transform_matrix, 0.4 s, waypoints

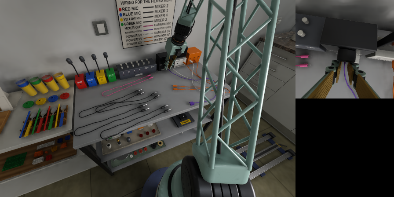R 793 -300 62, 29 0 -96, -1 -100 -1, 21. Base. Head -22 47. Camera 53 180 607, 63 -25 -74, -37 -93 0
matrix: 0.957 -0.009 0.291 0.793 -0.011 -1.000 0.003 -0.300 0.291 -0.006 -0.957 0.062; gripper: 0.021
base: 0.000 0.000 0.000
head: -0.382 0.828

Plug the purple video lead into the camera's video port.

matrix: 0.961 -0.018 0.275 0.797 -0.018 -1.000 -0.003 -0.301 0.275 -0.003 -0.961 0.063; gripper: 0.033
base: 0.000 0.000 0.001
